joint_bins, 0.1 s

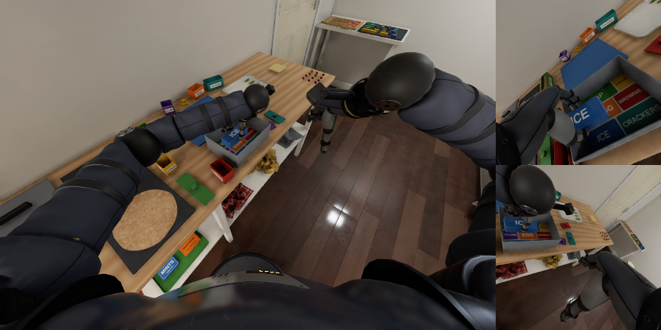R joints 76 59 -56 135 64 -98 67, 446 -210 250, 0 0 -100, 100 0 0, 96, tips 15 -12 123, 21 106 124, 4 106 125, -13 107 122, -28 104 102. L joints 73 6 -77 78 36 -113 109, 593 26 116, -1 0 -100, -65 -76 1, 43, tips 14 -18 124, 23 -76 125, 6 -76 125, -10 -43 56, -22 -42 51. Torso joints 710. Base. Camera 122 -4 571, 57 -3 -82, -5 -100 0

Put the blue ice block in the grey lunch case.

128 128 128 128 129 128 128 255 128 128 128 128 128 128 128 128 128 128 128 128 128 128 128 129 128 121 127 132 133 133 74 128 128 128 128 128 128 128 128 128 128 128 128 128 128 128 127 128 128 128
